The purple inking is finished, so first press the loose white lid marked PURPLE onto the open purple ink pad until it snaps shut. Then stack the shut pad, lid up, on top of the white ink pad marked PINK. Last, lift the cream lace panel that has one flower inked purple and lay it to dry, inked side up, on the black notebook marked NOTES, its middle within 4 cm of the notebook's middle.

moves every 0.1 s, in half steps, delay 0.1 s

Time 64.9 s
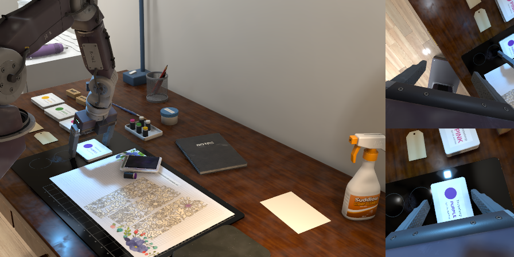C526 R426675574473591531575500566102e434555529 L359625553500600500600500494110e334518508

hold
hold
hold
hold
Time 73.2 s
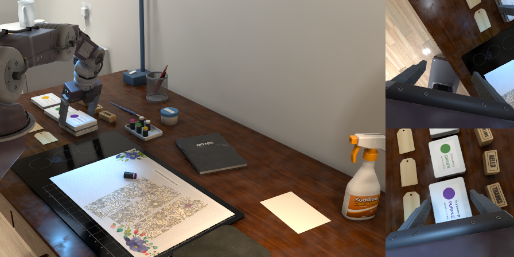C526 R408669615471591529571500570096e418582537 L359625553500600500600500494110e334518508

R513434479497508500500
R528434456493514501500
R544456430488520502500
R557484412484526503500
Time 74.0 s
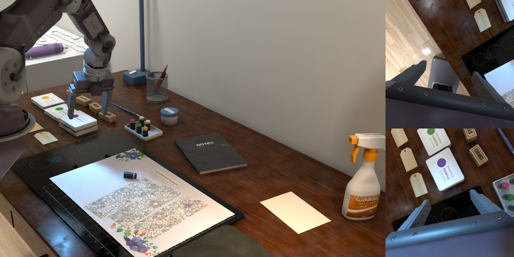C526 R424656592476594525587509549096e426549530 L359625553500600500600500494110e334518508

R565504403484532500500
R563504404484532500500
R565504405484532500500
R565504405486534499500
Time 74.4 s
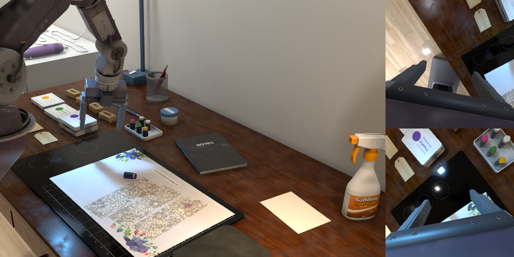C526 R437657573481596520596514526096e434542523 L359625553500600500600500494110e334518508

R565504403486534499500
R565504403486532499500
R566504404486532496500
R565504405486534496500
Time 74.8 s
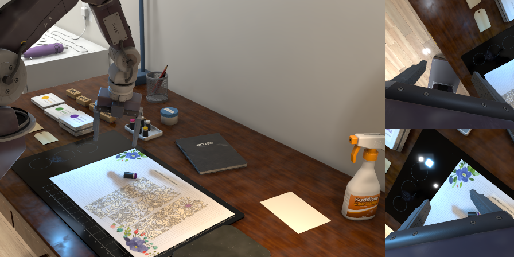C526 R451658553485598515599515501096e442537515 L359625553500600500600500494110e334518508

R565504405489534496500
R565504405489534496500
R566504404488534495500
R566502404488534495500
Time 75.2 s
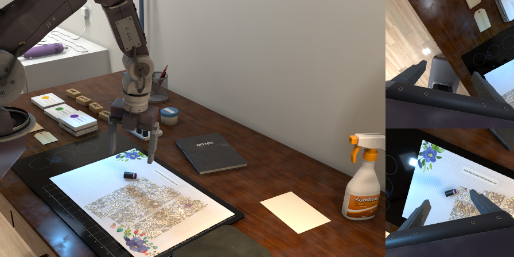C526 R465659534490599511596512476096e450535506 L359625553500600500600500494110e334518508

R566502404488534495500
R566504404489534493500
R566504404489534493500
R563508407491534495500
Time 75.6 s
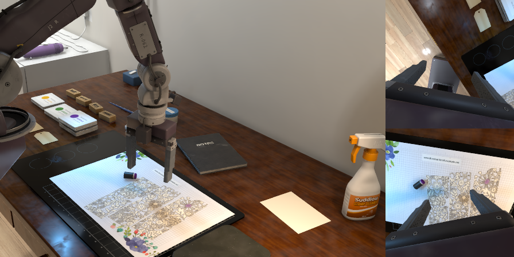C526 R481660512496600505586506450096e459535493 L359625553500600500600500494110e334518508

R556530417492530494500
R546550433492524494500
R527554460495514497500
R510546484
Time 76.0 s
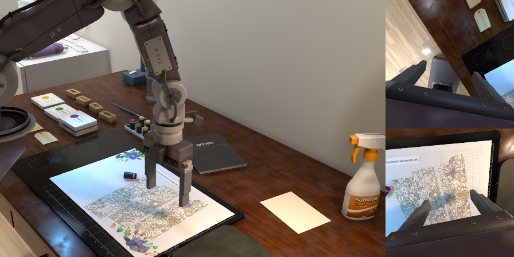C526 R491665497499600501576502435096e465540487 L359625553500600500600500494110e334518508

R502528496
hold
hold
hold
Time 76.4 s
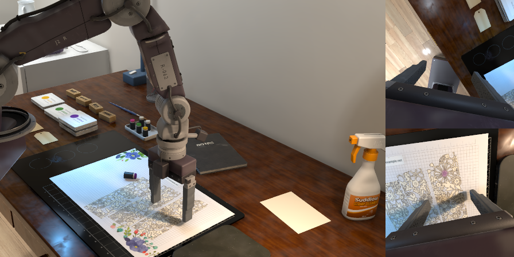C526 R492672495499600500574500433096e469545487 L359625553500600500600500494110e334518508

R499500498500500500481
R497504497
R497508497
R497508497
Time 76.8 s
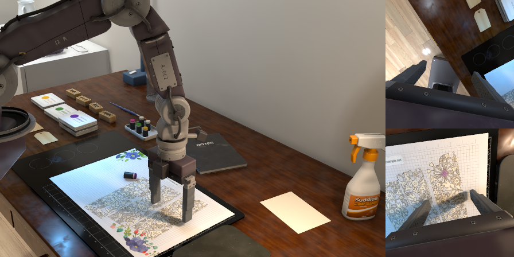C526 R492672495499600500574500433094e469545487 L359625553500600500600500494110e334518508

R499508498
R499508498
R497508500
R497508500
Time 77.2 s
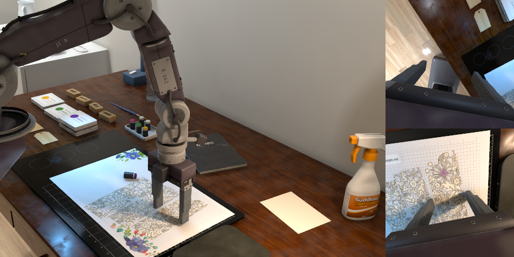C526 R492675495499600500574500433077e470547487 L359625553500600500600500494110e334518508

R497508500
R499498498
hold
hold
